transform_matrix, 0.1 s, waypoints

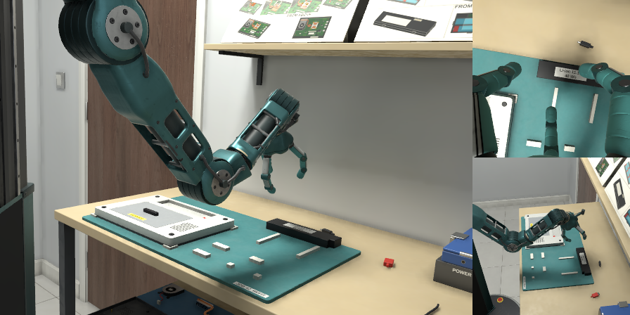R 455 435 162, 29 34 -89, 41 -89 -20, 87, tips 0 -54 153, 44 25 152, -44 25 153. Base. Camera 214 -738 416, 10 98 -17, 99 -9 5
matrix: 0.863 0.414 0.290 0.455 0.312 -0.888 0.339 0.435 0.398 -0.202 -0.895 0.162; gripper: 0.087; thumb: 0.000 -0.054 0.153; index: 0.044 0.025 0.152; middle: -0.044 0.025 0.153
base: 0.000 0.000 0.000

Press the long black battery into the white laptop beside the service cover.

matrix: 0.967 0.243 0.083 0.524 0.237 -0.969 0.072 0.422 0.098 -0.050 -0.994 0.169; gripper: 0.086; thumb: 0.000 -0.052 0.153; index: 0.045 0.026 0.153; middle: -0.044 0.026 0.152
base: 0.000 0.000 0.001
